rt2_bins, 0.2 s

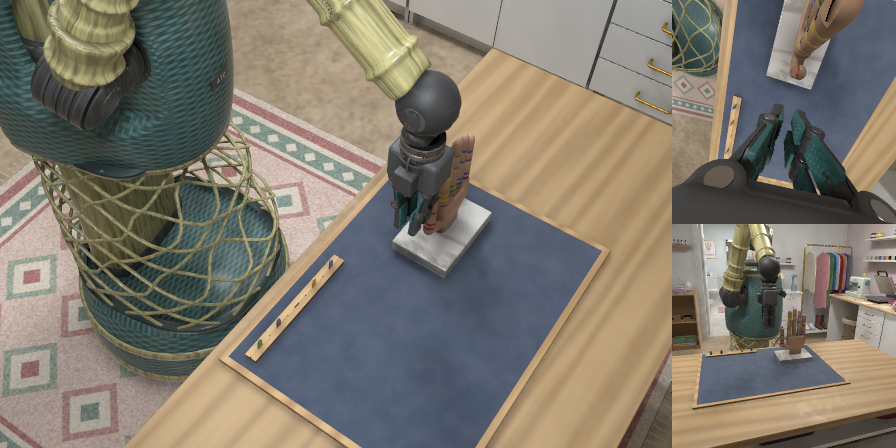R 684 -218 187, 0 -2 -100, 98 -17 0, 13. Camera 912 -982 1168, -26 56 -79, 90 43 1

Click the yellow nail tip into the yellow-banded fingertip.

0 112 95 110 128 128 128 225
